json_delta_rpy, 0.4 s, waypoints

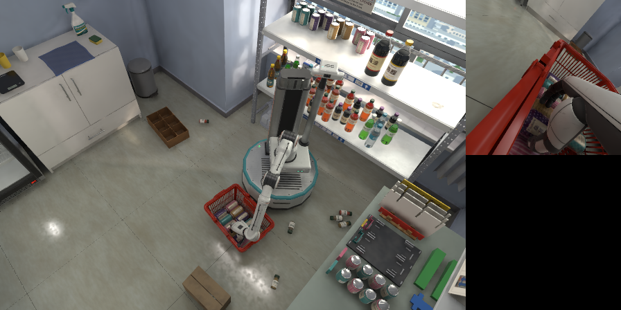R 555 -352 90, -1 0 -100, -74 -67 1, 86, tips 21 8 177, 33 115 178, 9 116 178, -14 57 94, -31 55 84. Base. Camera 1417 -372 2333, -59 -1 -81, -3 100 1

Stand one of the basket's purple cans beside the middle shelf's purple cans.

{"arm": {"position": {"x": -13.7, "y": -9.1, "z": 1.7}, "rotation": {"roll": 9.3, "pitch": -10.2, "yaw": -1.5}, "grip": 0.51, "thumb": {"thumb_x": 2.1, "thumb_y": 17.0, "thumb_z": -0.2}, "index": {"index_x": 0.0, "index_y": 0.2, "index_z": 0.0}, "ring": {"ring_x": 0.2, "ring_y": 0.1, "ring_z": -0.1}, "little": {"little_x": 0.9, "little_y": 1.0, "little_z": -0.7}}, "base": {"forward": 0.2, "left": 0.0, "turn_left": -0.1}}
